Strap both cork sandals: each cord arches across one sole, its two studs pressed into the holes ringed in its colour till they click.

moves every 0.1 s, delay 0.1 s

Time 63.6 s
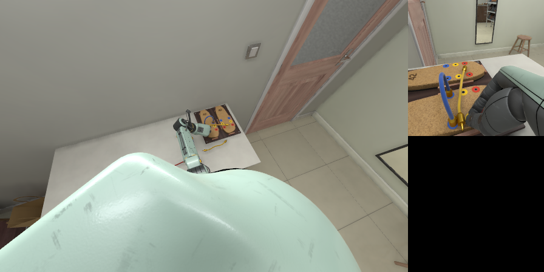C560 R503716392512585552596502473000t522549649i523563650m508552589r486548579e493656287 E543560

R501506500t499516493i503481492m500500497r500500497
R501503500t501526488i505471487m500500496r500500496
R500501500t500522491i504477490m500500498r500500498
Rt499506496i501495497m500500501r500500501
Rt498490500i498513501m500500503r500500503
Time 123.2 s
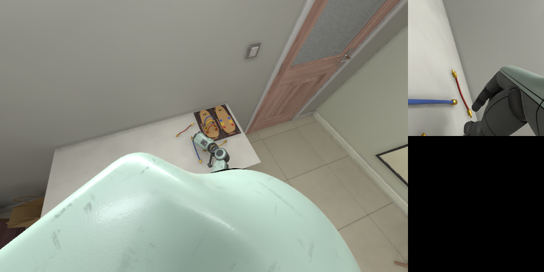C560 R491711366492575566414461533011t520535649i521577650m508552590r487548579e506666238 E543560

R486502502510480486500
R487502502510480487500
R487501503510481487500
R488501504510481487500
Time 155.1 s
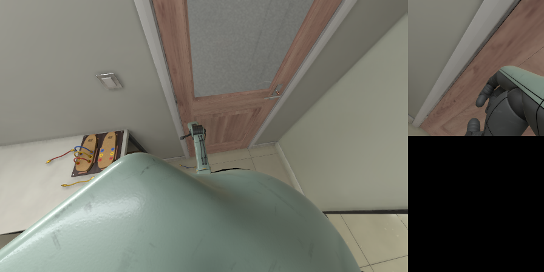C560 R478725383500600500476500597013t522533629i523579631m508552589r486548579e503662270 E543560

R500518500i500501500e500519500
R500521500e500520501
R500523500e500520501
R500524500e500520501
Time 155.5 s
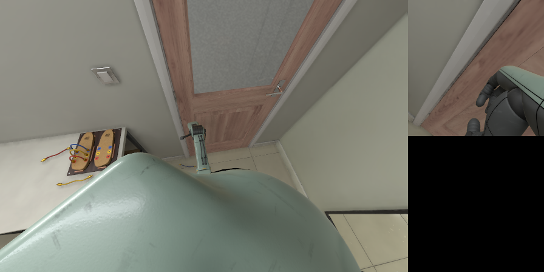C560 R478725383500600500476500597014t522533629i523580631m508552590r487548580e503662270 E543560

R500523500e500520500
R500520500e500520500
R500520500e500520500
R500520500e500520500
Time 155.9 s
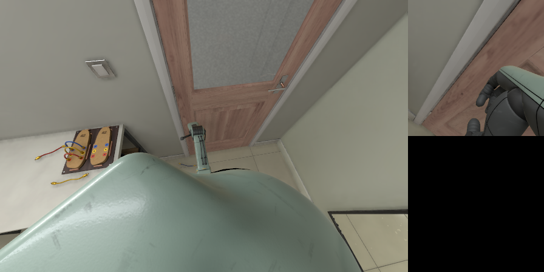C560 R478726383500600500476500597014t522533629i523580631m508552590r487548580e503662270 E543560

R500518500e500520500
R500519500e500520500
R500521499e500520500
R500520499e500520500
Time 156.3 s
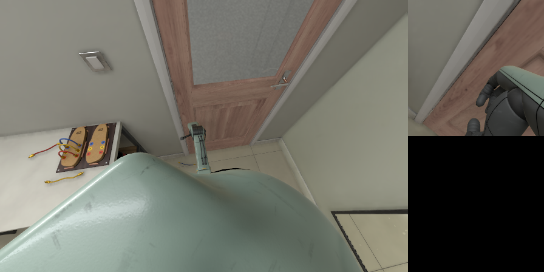C560 R478727383500600500476500597014t522533629i523580631m508552590r487548580e503662270 E543560

R500518500e500520500
R500520500e500520501
R500520500e500520501
R500519500e500520500
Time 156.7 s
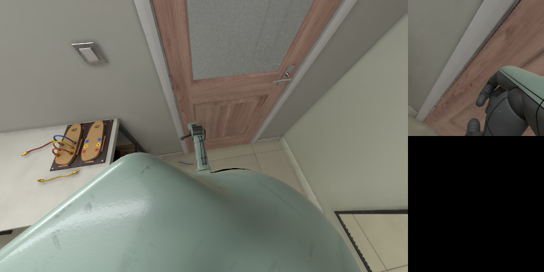C560 R478727383500600500476500597014t522533629i523580631m508552590r487548580e503662270 E543560

R500518500e500520500
R500521500e500520500
R500521500e500520500
R500520500e500520500
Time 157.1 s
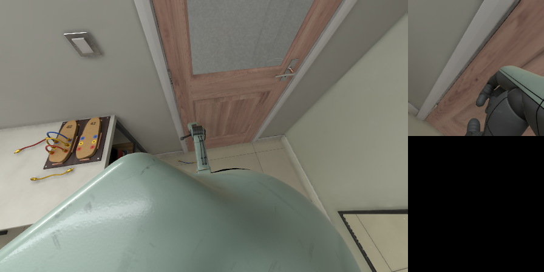C560 R478727383500600500476500597014t522533629i523580631m508552590r487548580e503662270 E543560

R500519500e500520500
R500519500e500520500
R500520500e500520500
R500520500e500520500
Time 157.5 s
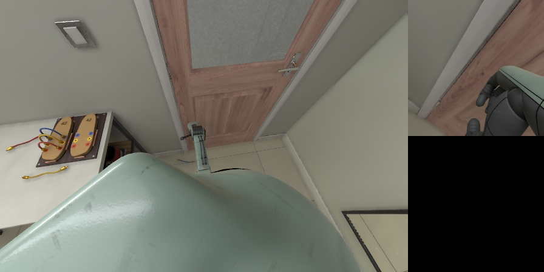C560 R478726383500600500476500597014t522533629i523580631m508552590r487548580e503662270 E543560

R500519500e500520500
R500520500e500520500
R500520500e500520500
R500520500e500520500
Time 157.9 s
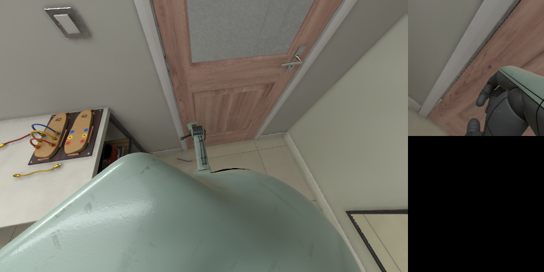C560 R478727383500600500476500597014t522533629i523580631m508552590r487548580e503662270 E543560

R500518500e500520500
R500519500e500520500
R500520500e500520500
R500521500e500520500
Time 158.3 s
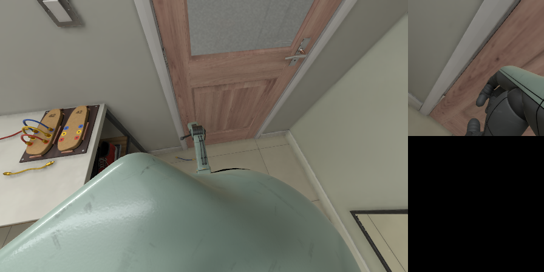C560 R478726383500600500476500597014t522533629i523580631m508552590r487548580e503662270 E543560

R500520500e500520500
R500519499e500520500
R500519499e500520500
R500520500e500520500
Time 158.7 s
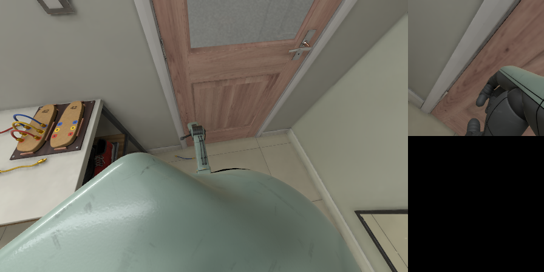C560 R478726383500600500476500597014t522533629i523580631m508552590r487548580e503662270 E543560

R500520500e500520501
R500520500e500520501
R500519500e500520500
R500517500e500520500
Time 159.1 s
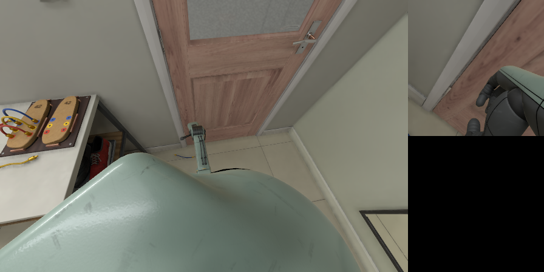C560 R478726383500600500476500597014t522533629i523580631m508552590r487548580e503662270 E543560

R500514500e500520500
R500511500e500516500
R501507500e500509500
R501504500e500504501
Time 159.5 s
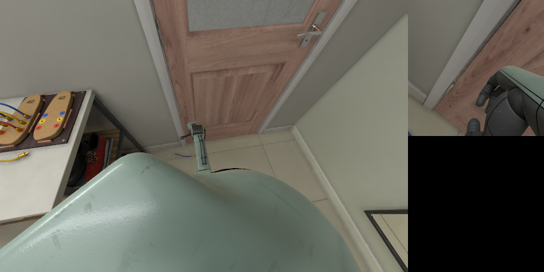C560 R478724383500600500476500597014t522533629i523580631m508552590r487548580e503662270 E543560

R500502500
hold
hold
R500501500
R500502500
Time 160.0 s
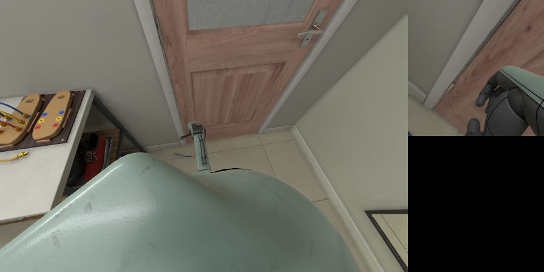C560 R478724383500600500476500597014t522533629i523580631m508552590r487548580e503663270 E543560

R500505500e500505500
R500510500e500510500
R500514500e500514500
R500516500e500517500
